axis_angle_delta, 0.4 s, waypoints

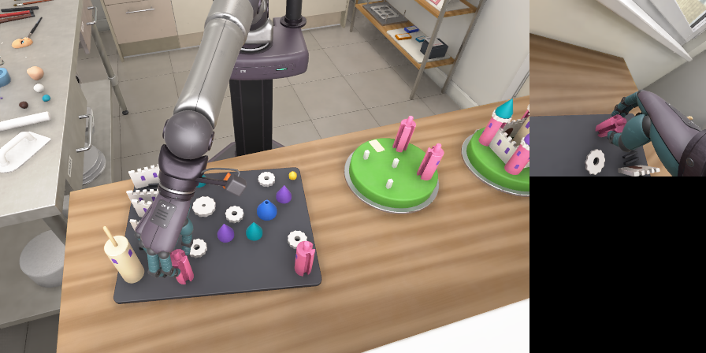R 801 -183 81, 0 0 -100, 84 -55 0, 27, tips 15 25 124, 24 66 126, 7 68 125, -10 40 63, -21 39 57. Camera 1131 -51 678, -65 5 -76, 9 100 -1

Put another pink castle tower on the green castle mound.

position: -0.5 1.5 2.6; rotation: 0.00 0.04 1.00 4.6; gripper: 1.2; thumb: 0.1 1.1 -0.3; index: -0.1 -0.6 -0.1; middle: 0.0 -0.6 -0.2; ring: 0.0 0.0 -0.3; little: 0.1 0.0 -0.3
